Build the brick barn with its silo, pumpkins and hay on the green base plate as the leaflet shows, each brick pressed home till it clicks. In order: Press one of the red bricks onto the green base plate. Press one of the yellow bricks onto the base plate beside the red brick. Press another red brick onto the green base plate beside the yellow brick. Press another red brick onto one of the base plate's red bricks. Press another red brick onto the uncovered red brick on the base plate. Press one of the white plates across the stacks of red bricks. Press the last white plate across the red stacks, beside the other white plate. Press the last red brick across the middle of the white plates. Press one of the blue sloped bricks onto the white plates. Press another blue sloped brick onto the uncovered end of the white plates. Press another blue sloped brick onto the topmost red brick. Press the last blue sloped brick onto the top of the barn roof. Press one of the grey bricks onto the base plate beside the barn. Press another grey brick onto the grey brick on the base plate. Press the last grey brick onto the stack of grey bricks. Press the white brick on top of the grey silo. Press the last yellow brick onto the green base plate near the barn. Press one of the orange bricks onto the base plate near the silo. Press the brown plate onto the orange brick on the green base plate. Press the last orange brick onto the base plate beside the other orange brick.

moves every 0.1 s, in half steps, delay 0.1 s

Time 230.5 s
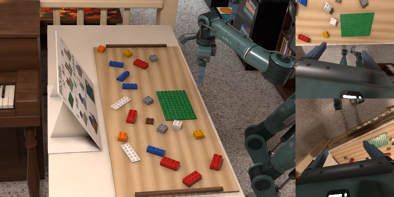C537 R610722709501600500492500400110e647678773 L572747629499600500508500600110e625705577

hold
R500506500 L500506500
R500520500e500518500 L500520500e500518500
R500536500e500536500 L500536500e500536500
R500546500e500546500 L500546500e500546500
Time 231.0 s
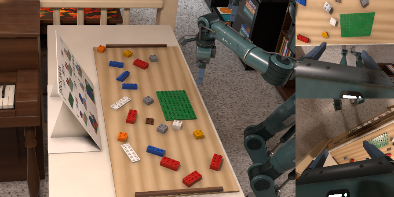C537 R610725709500600500492500400110e647679773 L572750629499600500508500600110e625706576

R500542500e500544500 L500542500e500544500
R500532500e501536499 L500532500e500536500
R500514500 L500514500
hold
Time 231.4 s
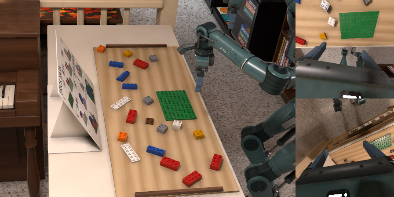C537 R610733709501600500492500400110e647688773 L572758629499600500508500600110e626715576

hold
R500502500
hold
B501500500
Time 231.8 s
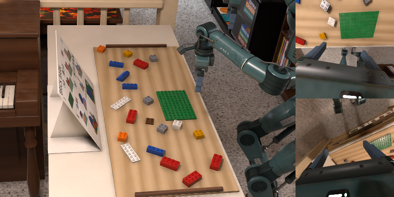C537 R610733709501600500492500400110e647688773 L572758629499600500508500600110e625715577

B507501502
B520502506
B535504510
B547505513
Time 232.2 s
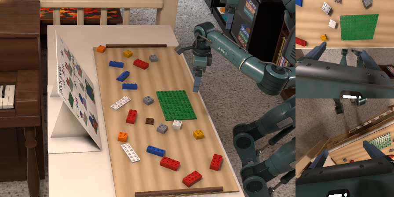C537 R605733708500600500493500400110e643688773 L568758627499600500507500600110e623716576

B556506516
B561506517
B562507517
B559507517
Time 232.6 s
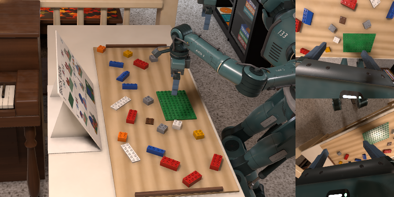C537 R579733702500600500497500400110e616688769 L546758620499600500503500600110e605716571

B552506515
B543504512
B530503508
B516502505
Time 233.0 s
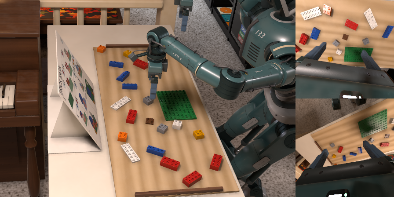C537 R556733696501600500501500400110e589688764 L527758612499600500499500600110e587716566

hold
hold
hold
hold
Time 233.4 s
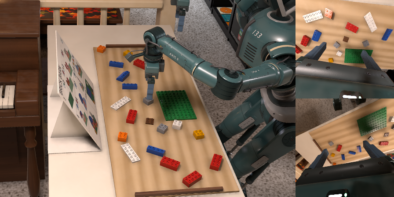C537 R555733695501600500502500400110e585688763 L526758611499600500498500600110e584716565

hold
hold
R497500503500502500460 L499502501500500500470
R484500512500506500460 L487516507500506500500
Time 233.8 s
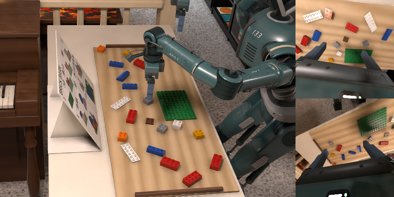C537 R554733695500600500502500400109e585688763 L525758611499600500498500600109e584716565

R469506526500514500460 L475536512500510497500
R447528543500522500460 L461570517500516497500
R430554556500530500461 L452598522500518500500
R422572563500534500500 L454608521500518500500
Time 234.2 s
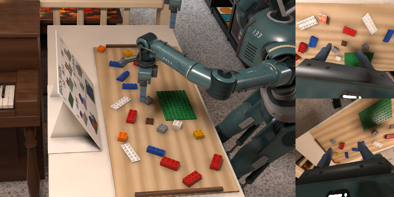C537 R546737702501600500490500401073e584691765 L519768614501600500507500600080e580719569

R421580565499536501500e492538518 L461600517500516500500e479540536
R421582565499534501500e490536512 L474576510500510503500
R422586563501534501500 L486552508500506503500
R424590562501534501500 L493526504
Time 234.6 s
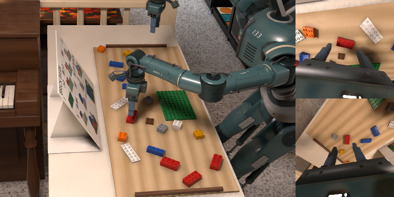C537 R530754715501600499465500406048e582699769 L512787617500600500516500599080e575727576

R422592560501532501500
R424592559499532501500 L500500500
R428592555499530501500
R438588548501526501500
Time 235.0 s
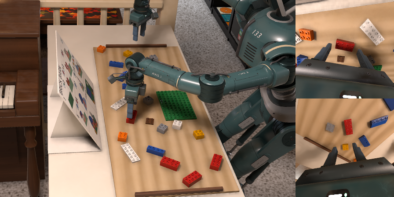C537 R514773728501600499444500417048e578709768 L512789618500600500517500599080e575729577

R450578537501520501500
R466560525500514503500
R481542512500508503500
R491522502 L500500500
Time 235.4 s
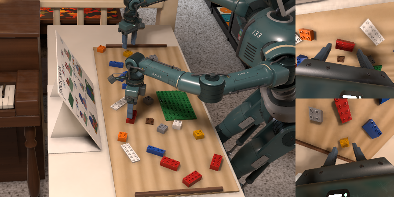C537 R505788736500600500433500425048e573719763 L511789618500600500517500599080e575729577

R497508500500502500500
hold
hold
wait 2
L500514500
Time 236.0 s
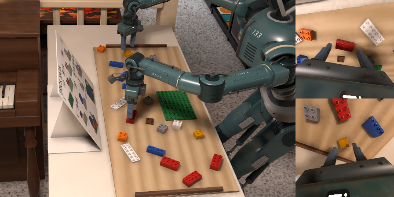C537 R504790736500600500432500426048e573720762 L511789618500600500517500599080e575729577

L500528500
L500536500
L500534500
L500526500
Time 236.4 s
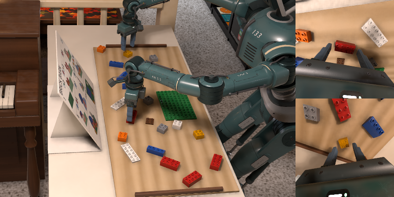C537 R504790736500600500432500426048e573720763 L511793618500600500517500599080e575731578

L500516500
hold
hold
L500500500500502500460
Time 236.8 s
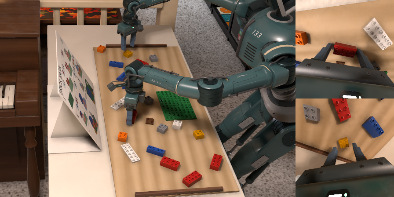C537 R504790736500600500432500426048e573720763 L511797618500600500517500599080e575733578

L500500500500500500460
L500500500500500500460
L500500500500500500460
L500500500500500500490
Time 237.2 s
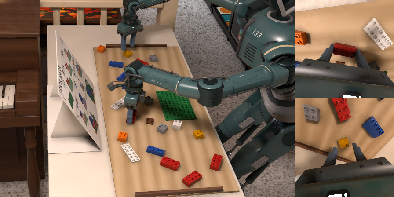C537 R504790736500600500432500426048e573720763 L511797618500600500517500599063e575733578

L500500500500500500490
L500500500500500500490
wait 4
L501478501500502500500
L508456506500508500500
L532448520500526500500
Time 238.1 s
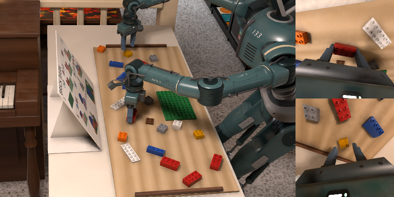C537 R504790736500600500432500426048e573720763 L512795618500600500518500598062e575733578

L558458536501548499500
Re500500500 L576470544501562499500e514480474
L581480550500566500500
L586490552500568500500
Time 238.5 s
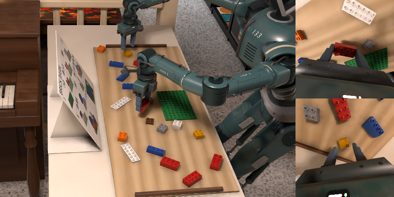C537 R504790736500600500432500426048e573720763 L524787625499600500551500586062e577728573

L584496553501570499500
L584504553500570497500
L583510552500568497500
L574518546501560499500e495500507
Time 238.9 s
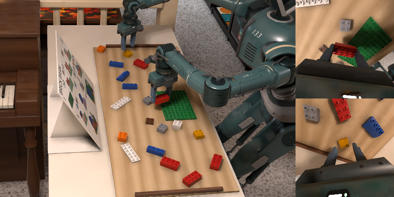C537 R504790736500600500432500426048e573720762 L542786637500600500586501551062e579728571

Re500496500 L561522537501550499500e491504508
L543526526500534500500
L525526515500520500500
L511520506
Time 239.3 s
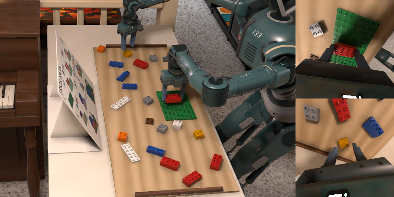C537 R504790736500600500432500426048e573720762 L553791644500600500598501521062e578729573

L503508503501504499500
hold
hold
R503516500500496500500 L496510498
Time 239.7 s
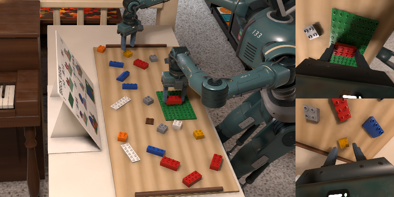C537 R504790736500600500432500426048e573720762 L554793644500600500598500518062e577731573

R506530500500494500500 L493518498
R504540502 L493516501
R501536501 L494506503
R500528500 L499504499500500500500
